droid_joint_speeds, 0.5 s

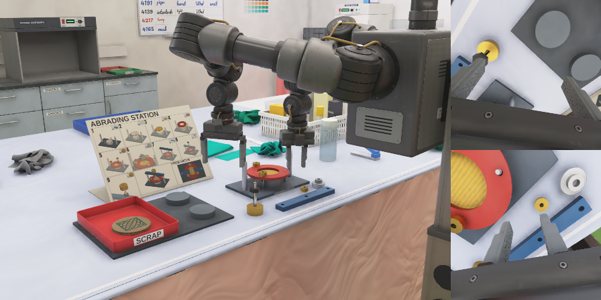R joints 101 3 -128 99 -52 5 40, 485 -71 101, 0 0 -100, -58 -82 0, 40. L joints 105 29 -119 104 -66 7 99, 519 233 172, 0 0 -100, 90 44 0, 110. Torso joints 786. Base. Camera -500 1137 596, 72 -64 -28, -67 -74 -2

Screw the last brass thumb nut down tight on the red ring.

[-0.30, 0.15, 0.11, 0.03, -0.13, -0.31, -0.99, 0.64, -0.03, 0.00, -0.01, -0.01, 0.02, -0.03, 0.00, 0.00, 0.016, 0.000, 0.000, 0.000]
